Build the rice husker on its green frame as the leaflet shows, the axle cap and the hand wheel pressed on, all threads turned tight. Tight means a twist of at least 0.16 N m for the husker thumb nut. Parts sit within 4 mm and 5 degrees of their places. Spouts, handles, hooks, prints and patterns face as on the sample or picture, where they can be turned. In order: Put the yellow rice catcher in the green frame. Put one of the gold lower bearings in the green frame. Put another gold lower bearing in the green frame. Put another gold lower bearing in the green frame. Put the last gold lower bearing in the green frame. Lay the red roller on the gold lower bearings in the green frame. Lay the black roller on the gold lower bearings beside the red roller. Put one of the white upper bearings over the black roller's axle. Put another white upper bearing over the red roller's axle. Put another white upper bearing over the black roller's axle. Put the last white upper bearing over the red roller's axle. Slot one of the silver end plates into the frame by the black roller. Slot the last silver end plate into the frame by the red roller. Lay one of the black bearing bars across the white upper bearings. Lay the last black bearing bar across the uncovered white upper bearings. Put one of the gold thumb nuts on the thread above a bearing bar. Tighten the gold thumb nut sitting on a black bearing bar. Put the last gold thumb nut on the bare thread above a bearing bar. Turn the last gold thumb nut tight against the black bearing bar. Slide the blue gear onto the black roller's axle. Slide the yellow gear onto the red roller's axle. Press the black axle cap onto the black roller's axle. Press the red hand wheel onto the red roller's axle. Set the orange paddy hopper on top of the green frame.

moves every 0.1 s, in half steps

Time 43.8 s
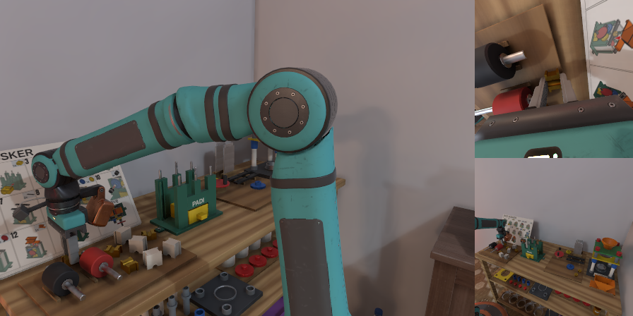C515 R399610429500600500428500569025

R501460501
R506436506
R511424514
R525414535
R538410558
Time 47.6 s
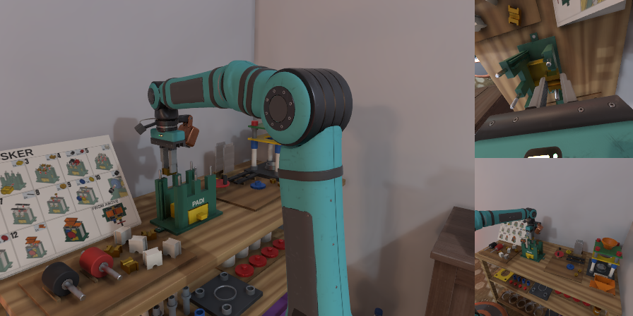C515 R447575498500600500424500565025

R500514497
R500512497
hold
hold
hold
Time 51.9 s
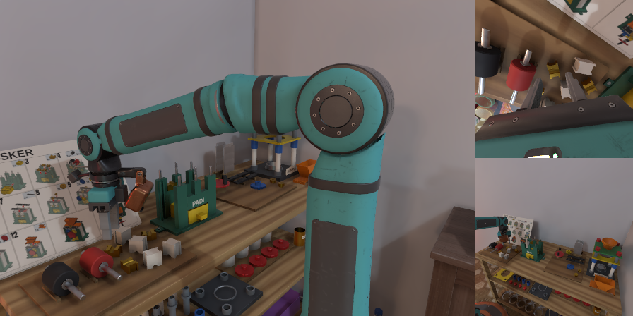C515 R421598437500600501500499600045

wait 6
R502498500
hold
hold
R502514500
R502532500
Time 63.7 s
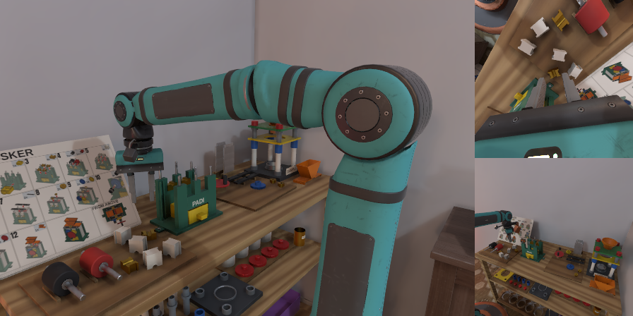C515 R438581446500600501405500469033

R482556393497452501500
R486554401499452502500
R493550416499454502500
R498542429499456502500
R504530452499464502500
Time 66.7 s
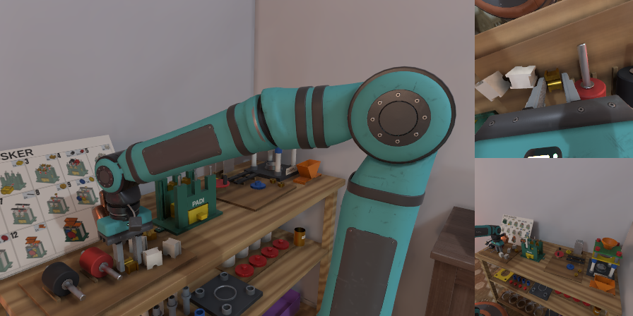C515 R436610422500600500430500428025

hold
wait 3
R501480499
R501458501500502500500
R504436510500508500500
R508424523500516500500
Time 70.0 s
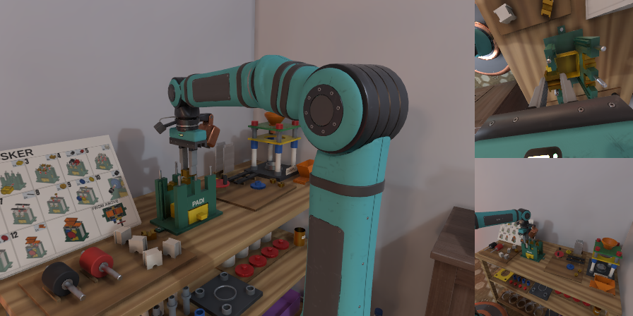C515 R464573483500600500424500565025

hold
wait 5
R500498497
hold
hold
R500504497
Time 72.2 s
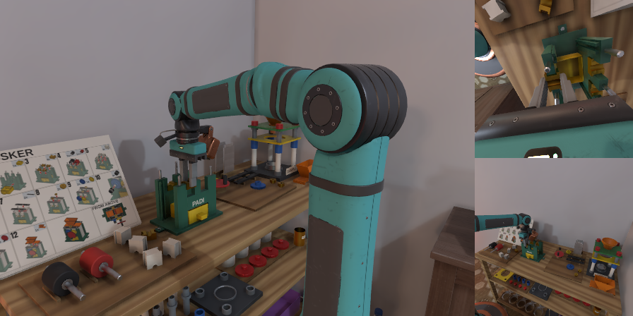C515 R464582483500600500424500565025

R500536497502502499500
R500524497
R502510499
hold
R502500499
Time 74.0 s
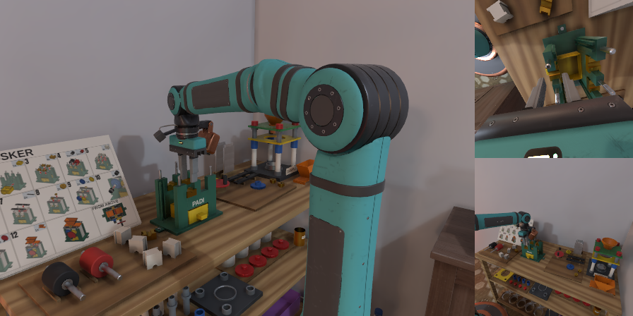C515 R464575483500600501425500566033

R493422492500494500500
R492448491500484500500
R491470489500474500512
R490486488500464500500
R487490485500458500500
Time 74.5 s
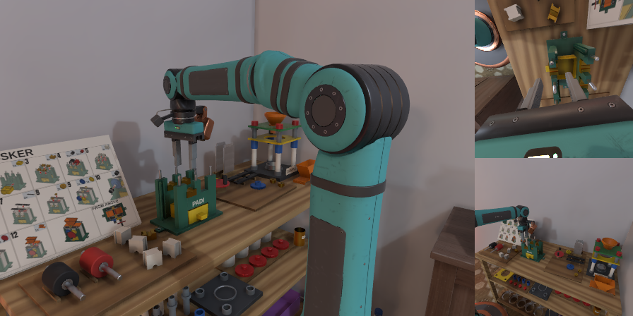C515 R462566481500600500414500552045

R485490484500454500500
R483490482500452500500
R483490482500452500500
R483490483500452500500
R485490484498454501500
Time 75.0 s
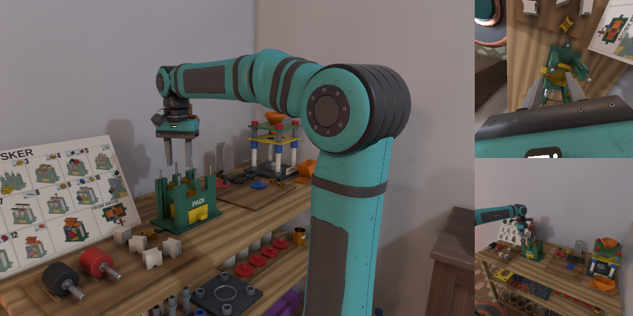C515 R458565478501600501402500517045

R484492483498454500500
R484492484500454500500
R485492483500452500500
R486494484500452500500
R487496485500452502500
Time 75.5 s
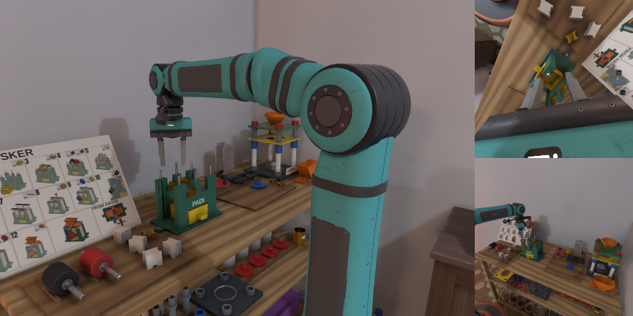C515 R454563474501600500402501481045

R486498486500454502500
R485498486500454500500
R486500485500454500500
R486502486500452500500
R487504485500452500500
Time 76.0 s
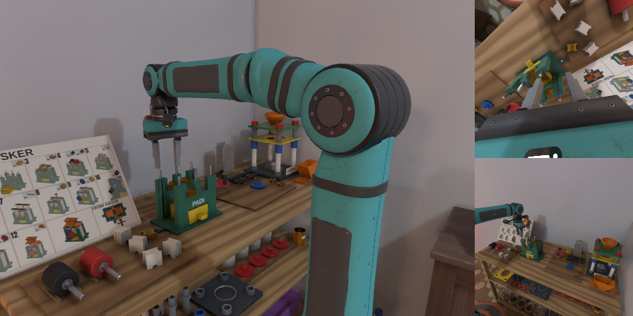C515 R451564472500600500415500447045

R486506485500452500500
R486510485500454500500
R487512484499454502500
R487516485499454501500
R486518485500452500500
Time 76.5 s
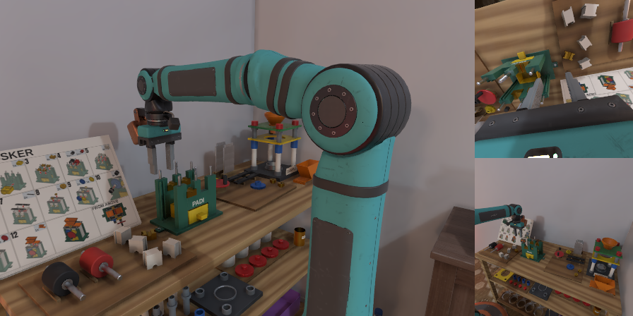C515 R447567469500600500440500420045

R487524485500452500500
R487526485500452500500
R488530484500454500500
R486534485501454502500
R487540484500454500500
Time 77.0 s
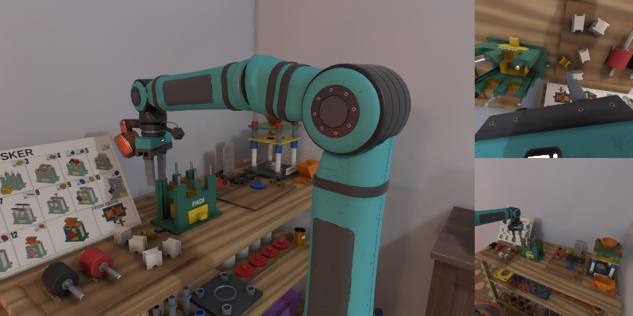C515 R444574465500600500472500404045

R488542483500452500500
R487548483500452500500
R487554482498454500500
R486560481500454502500
R486566482500454500500
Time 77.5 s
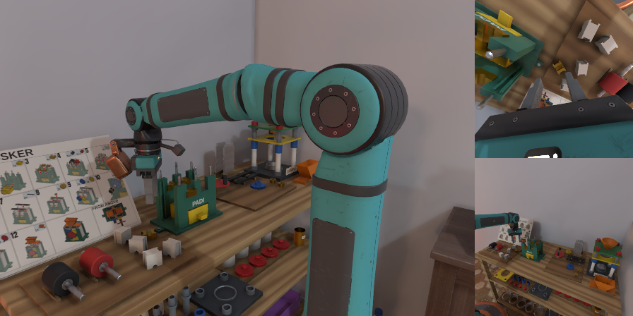C515 R441586462500600500509500400045

R487570481500454502500
R486570482500456500500
R491562484500464500500
R493546488500474500500
R496526492499486502500
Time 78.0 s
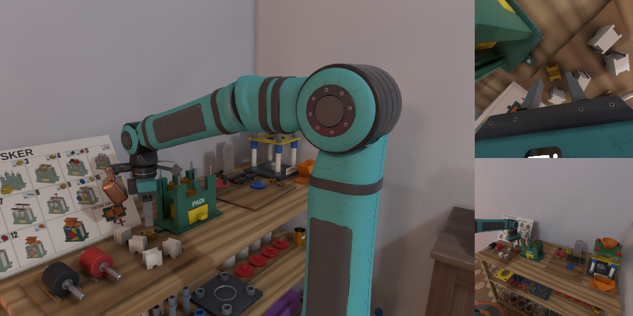C515 R438600459500600500536500407045

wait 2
R503496499500500500500
hold
R502500501
R500510500
R500522500
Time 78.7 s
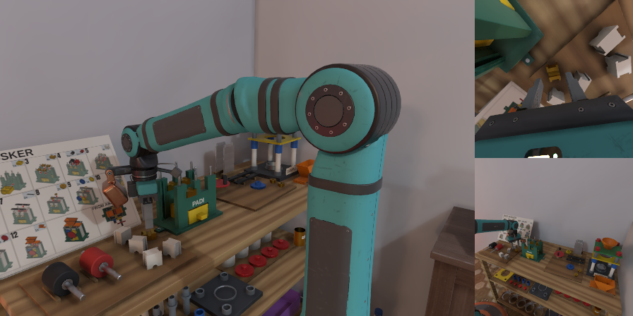C515 R438601459500600500538500407045

R501534498
R503538499
R503536499
R503528499
R500516500
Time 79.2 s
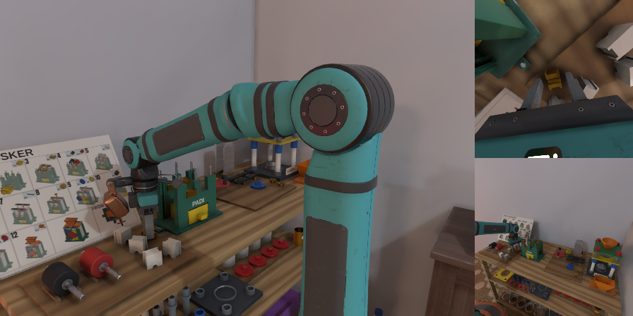C515 R438609459500600500538500407045

hold
hold
R503498499500500500460
R503498499500500500460
R503498499500500500460
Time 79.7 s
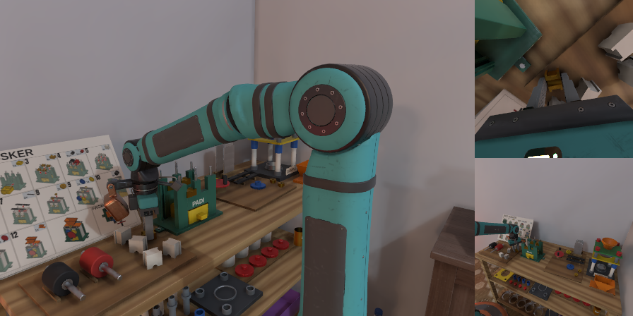C515 R438610459500600500538500407025

R501498498500500500475
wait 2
R503478499
R503456499
R507428503500498500500
R513410510500496500500
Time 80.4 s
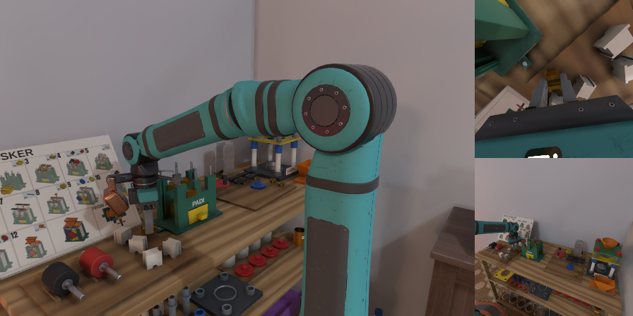C515 R438604459500600500538500407025

R523392518500492500500
R529376523500488500500
R536368529500484500500
R539368535500480500500
R545378544501476498500
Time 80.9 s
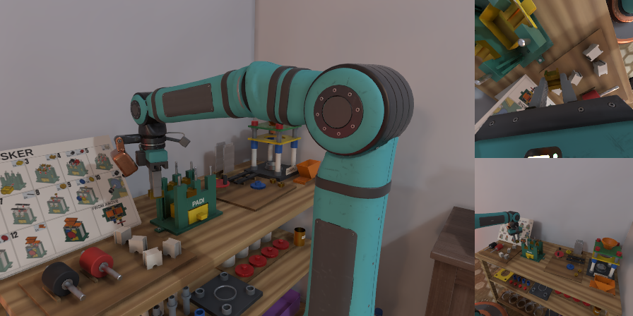C515 R445578464499600500547500412025

R553392558501470498500
R568418574501466498500
R578444589500464500500
R589464595500466500500
R593472592501470498500
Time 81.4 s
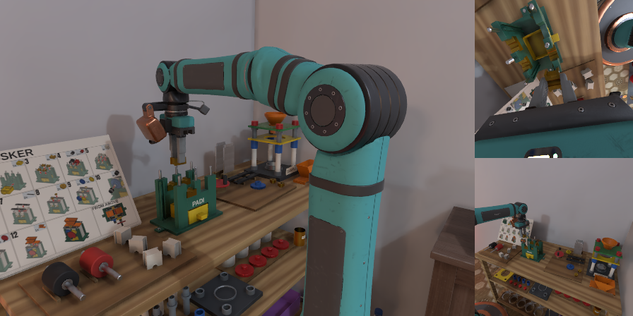C515 R459561481499600499567500426025

R586474578501478499500
R569482561501484499500
R543510537
R522540518501496499500
R507564505
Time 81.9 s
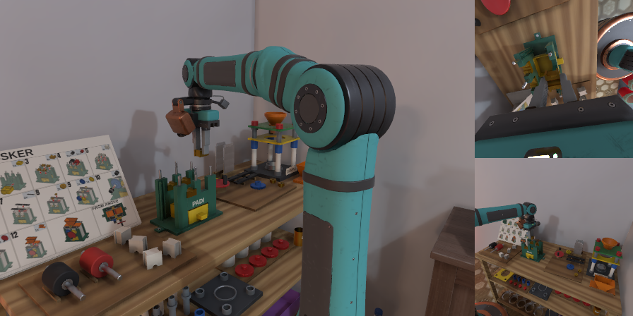C515 R473561494500600500576500435025

R502572499
R500566497
R500556497
R500534497
hold
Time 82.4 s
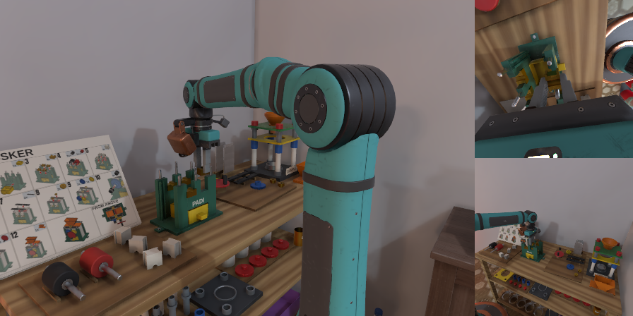C515 R473575494500600500576500435025

R500500497
hold
hold
R500504497
R500510497
R500514497
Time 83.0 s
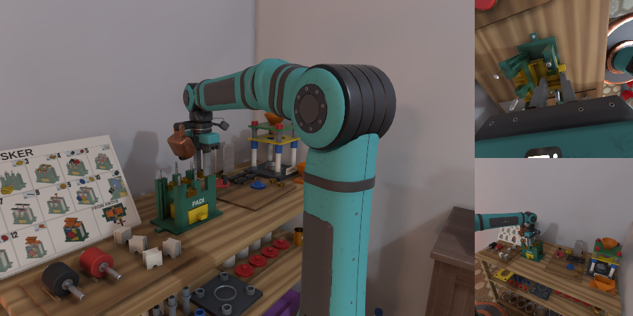C515 R473577494500600500576500435025

R500512497
hold
hold
hold
R502512499
R502526499
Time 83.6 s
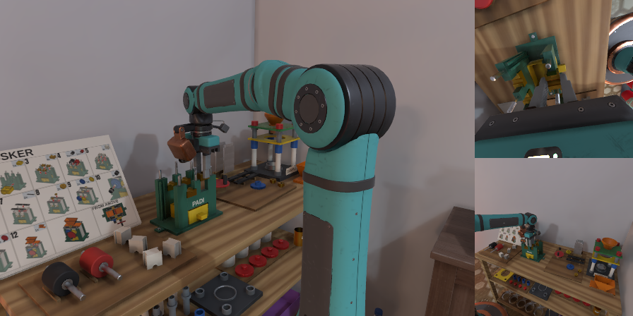C515 R473578494500600500576500435025

R502540499
R500542497
R500536497
R500524497
R502510499
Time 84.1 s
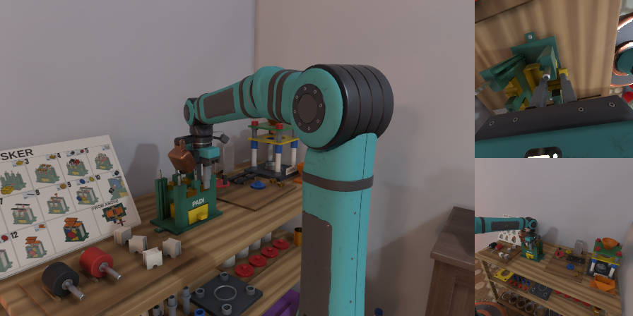C515 R473587494500600500576500435025

hold
hold
R500498497
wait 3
R500500497500498500510
R502500499500498500508
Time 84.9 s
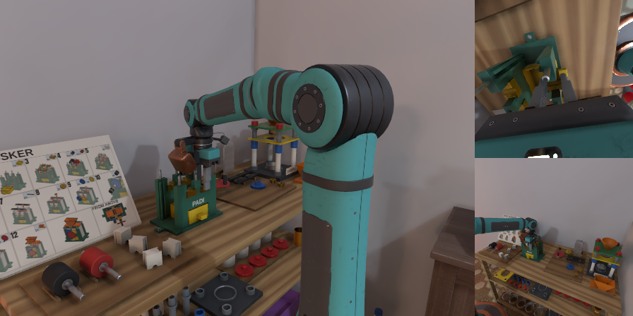C515 R473588494500600500576500435035

hold
hold
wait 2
R500478497
R500456497
R500426497
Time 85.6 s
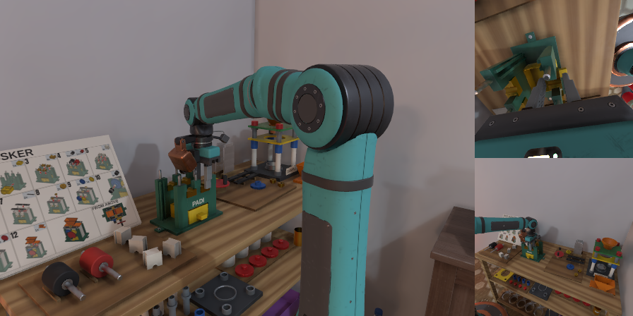C515 R473585494500600500576500435033

R500412497
R498408494
R491418487
R475446464
R457474440500500500540
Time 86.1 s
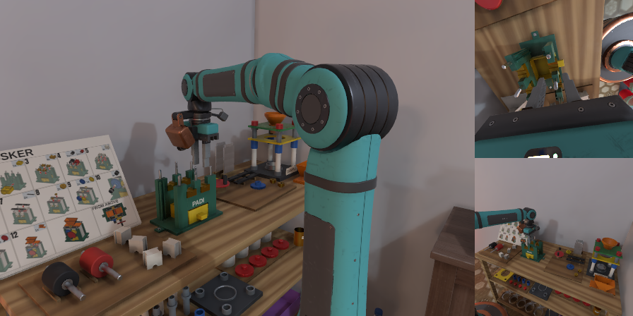C515 R471568492500600500576500435033

R439498413500500500540
R430510399500500500531
R424516392
R424520392
R422524393
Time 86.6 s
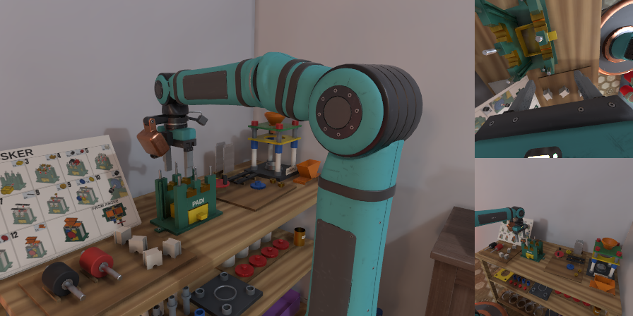C515 R456570471501600500576500435077

R425528393
R425532393498498501500
R426536395
R425538396
R427542397
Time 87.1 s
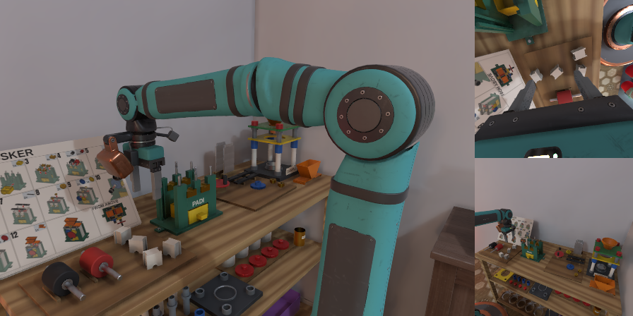C515 R439577448501600500577500436077

R427544397500498503500
R428548399
R429550403
R435550408
R446542425
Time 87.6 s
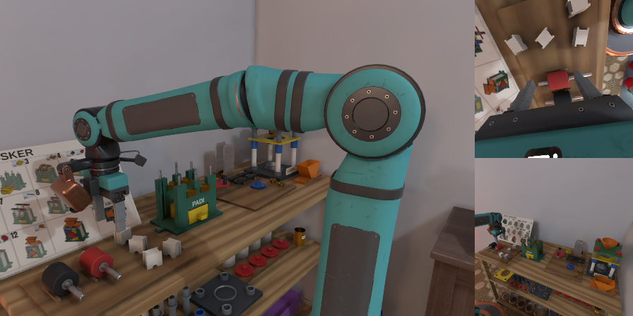C515 R424588426500600501577500436077

R463532445
R480518470
hold
hold
hold
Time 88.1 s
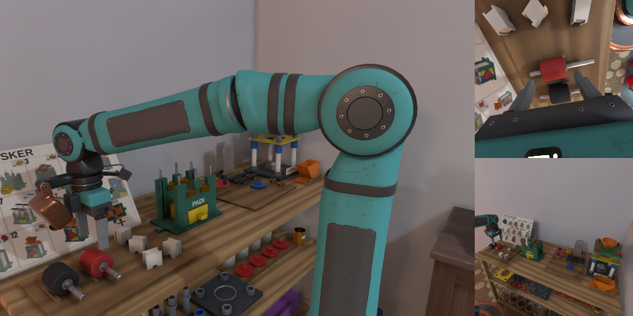C515 R418592419500600500577500436077

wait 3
R503498500
hold
hold
R503512500
R503524500
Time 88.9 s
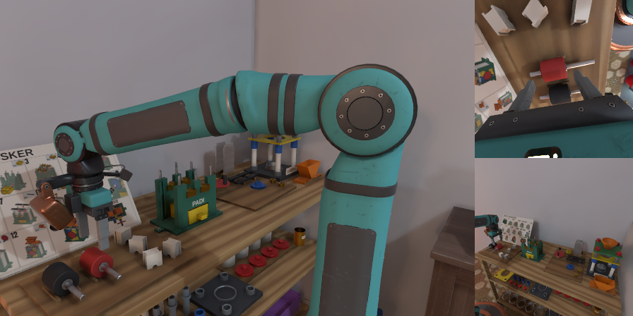C515 R418593419500600500577500436077

R503538500
R502540499
R502538499
R502530499
R503518500
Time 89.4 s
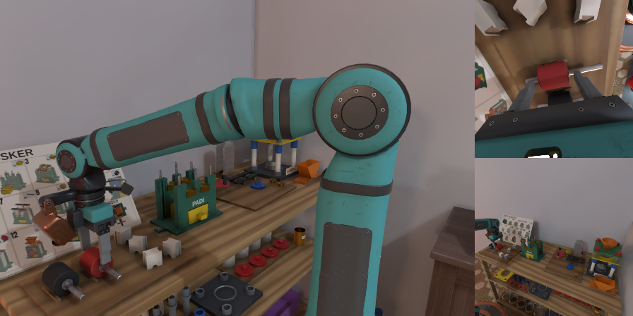C515 R418602419500600500577500436077

hold
hold
R502498499500500500460
R500498500500500500460
R500498500500500500460
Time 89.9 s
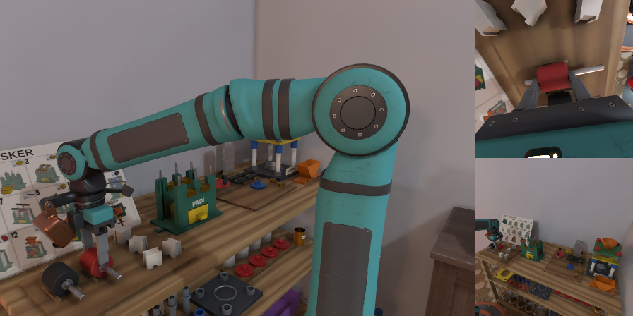C515 R419602419500600500577500436056

R502498499500500500490
R502498499500500500490
R503498500500500500490
hold
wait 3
R501480502
